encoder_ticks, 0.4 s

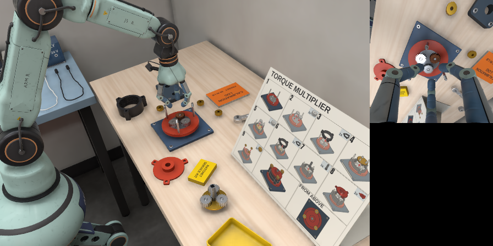R joints -2 14 102 -1 54 3, 453 16 116, 1 0 -100, 100 0 1, 35, tips 0 -26 147, 22 13 147, -22 13 147. Torso joints 228. Base. Camera 125 -910 791, 27 74 -62, 89 -44 -14
2023,2205,3213,2039,2660,2077,35,0,-26,147,22,13,147,-22,13,147,228,0,0,2048

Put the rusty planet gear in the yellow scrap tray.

2009,2266,3230,2035,2581,2094,36,0,-26,147,23,13,147,-22,13,147,228,0,0,2048
